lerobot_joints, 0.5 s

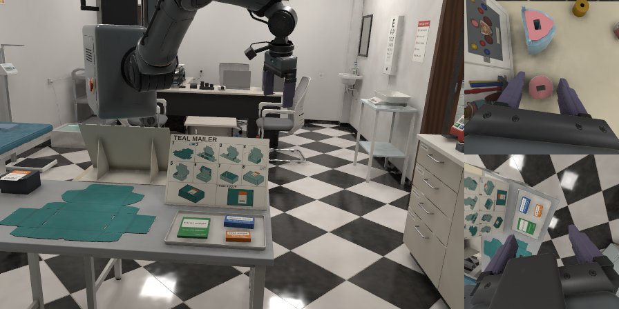R joints 5 126 14 124 -66 42 140, 374 -359 517, 12 19 -97, 2 -98 -19, 94. L joints 25 79 -79 76 -59 -22 48, 132 697 20, -40 38 -84, 69 72 0, 59. Torso joints 557. Base. Camera -249 -1339 681, 43 86 -28, 90 -43 4
{"right_j1.pos": 4.7, "right_j2.pos": 125.8, "right_j3.pos": 13.6, "right_j4.pos": 123.6, "right_j5.pos": -65.8, "right_j6.pos": 42.2, "right_j7.pos": 139.8, "right_grip.pos": 100, "left_j1.pos": 25.1, "left_j2.pos": 78.9, "left_j3.pos": -79.5, "left_j4.pos": 76.1, "left_j5.pos": -59.4, "left_j6.pos": -22.5, "left_j7.pos": 47.5, "left_grip.pos": 62, "t1.pos": 557.0, "forward.pos": 0.0, "left.pos": 0.0, "turn_left.pos": 0.0}

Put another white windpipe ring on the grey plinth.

{"right_j1.pos": 4.7, "right_j2.pos": 125.6, "right_j3.pos": 13.6, "right_j4.pos": 123.7, "right_j5.pos": -65.7, "right_j6.pos": 42.1, "right_j7.pos": 139.9, "right_grip.pos": 100, "left_j1.pos": 26.5, "left_j2.pos": 78.9, "left_j3.pos": -81.3, "left_j4.pos": 76.0, "left_j5.pos": -59.0, "left_j6.pos": -22.0, "left_j7.pos": 47.6, "left_grip.pos": 35, "t1.pos": 557.7, "forward.pos": 0.0, "left.pos": 0.0, "turn_left.pos": 0.0}
